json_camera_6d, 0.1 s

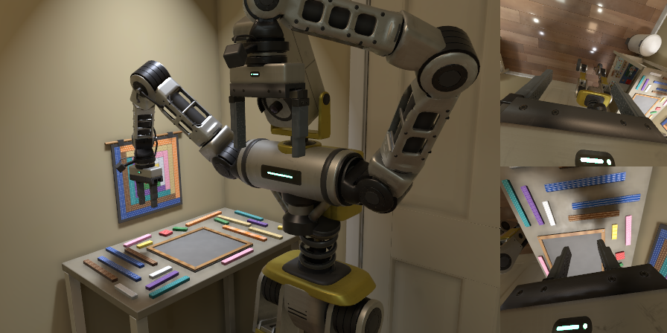R -336 118 1433, 3 98 22, -80 -11 59, 50. L 27 -34 669, 3 97 22, -72 -14 68, 110. Base. Camera 628, -3 -97 -22
{"right": {"position": [-0.336, 0.118, 1.433], "rotation": [-0.603, 0.189, -0.775, -0.797, -0.109, 0.593], "gripper": 0.050}, "left": {"position": [0.027, -0.034, 0.669], "rotation": [-0.693, 0.181, -0.698, -0.720, -0.137, 0.680], "gripper": 0.110}, "base": [0.000, 0.000, 0.000]}

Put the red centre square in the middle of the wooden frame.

{"right": {"position": [-0.335, 0.140, 1.497], "rotation": [-0.592, 0.200, -0.781, -0.805, -0.109, 0.583], "gripper": 0.050}, "left": {"position": [0.027, -0.034, 0.669], "rotation": [-0.693, 0.181, -0.698, -0.720, -0.136, 0.680], "gripper": 0.110}, "base": [0.000, 0.000, 0.000]}
